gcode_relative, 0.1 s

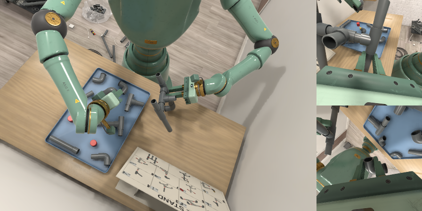R 478 -126 197, -72 30 -63, 27 -70 -65, 25. L 432 85 147, 1 -87 -49, -97 12 -23, 20. Base. Camera 802 -46 921, -37 11 -92, -3 99 12

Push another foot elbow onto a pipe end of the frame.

T1 G91 G1 X-11.6 Y16.0 Z12.3 A0.8 B7.1 C-3.9 S15.7
T2 G91 G1 X0.0 Y0.0 Z0.0 A0.0 B0.0 C0.0 S0.0
